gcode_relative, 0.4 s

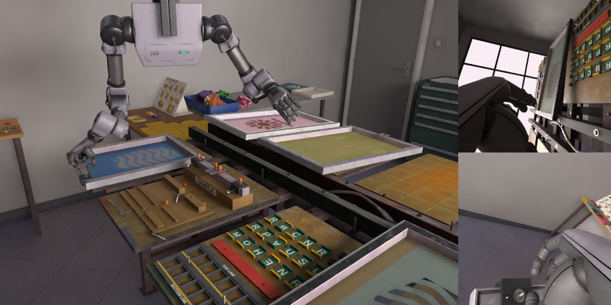R 206 -390 71, 0 1 -100, -28 -96 -1, 10, tips 15 29 108, 22 64 110, 5 43 74, -11 40 66, -27 38 59. L 427 413 282, 42 53 -74, -90 36 -26, 96, tips 15 12 123, 26 -105 124, 5 -106 125, -16 -106 122, -40 -102 103. Base. Camera 1662 -145 668, -90 23 -36, 25 97 0

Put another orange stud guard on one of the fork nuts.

T1 G91 G1 X0.4 Y-0.3 Z0.2 A0.0 B0.0 C0.0 S10.5
M100 (base) -2.0 2.8 0.0
